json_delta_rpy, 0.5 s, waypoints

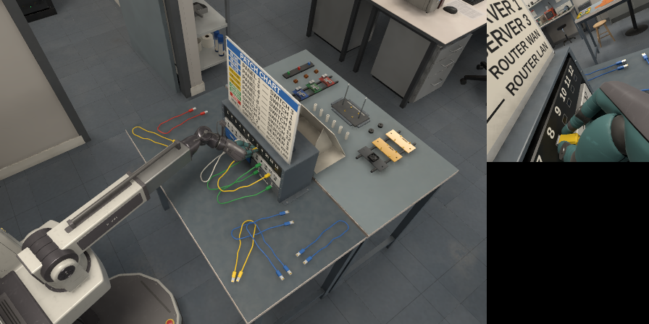R 879 -139 213, 87 -22 -43, -30 -94 -13, 0, tips 12 43 120, 15 65 123, 7 33 70, -8 29 64, -17 31 57. Base. Camera 139 -742 1400, 44 40 -80, 67 -74 0

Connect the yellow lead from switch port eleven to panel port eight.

{"arm": {"position": {"x": 0.3, "y": -3.2, "z": -2.5}, "rotation": {"roll": -4.2, "pitch": 1.4, "yaw": 2.5}, "thumb": {"thumb_x": 10.5, "thumb_y": 38.0, "thumb_z": -27.4}, "index": {"index_x": 10.5, "index_y": -48.6, "index_z": -26.5}, "middle": {"middle_x": -0.1, "middle_y": -0.7, "middle_z": 0.5}, "ring": {"ring_x": -0.3, "ring_y": -0.1, "ring_z": -0.4}, "little": {"little_x": 0.5, "little_y": 0.3, "little_z": 0.5}}, "base": {"forward": 0.2, "left": 0.0, "turn_left": 0.0}}
